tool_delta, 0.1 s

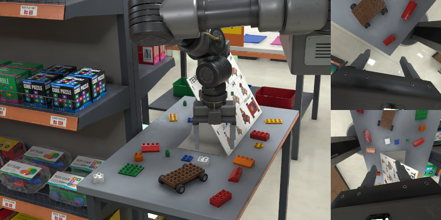R 125 495 1466, 0 100 0, -95 0 31, 52. L 112 598 1205, 0 100 -1, 100 0 -8, 84. Base. Camera 788, -1 38 93, 100 4 0

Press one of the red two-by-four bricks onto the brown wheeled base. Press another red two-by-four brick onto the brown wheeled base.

R490495521500500533500 L504507549500501469500 B500500500
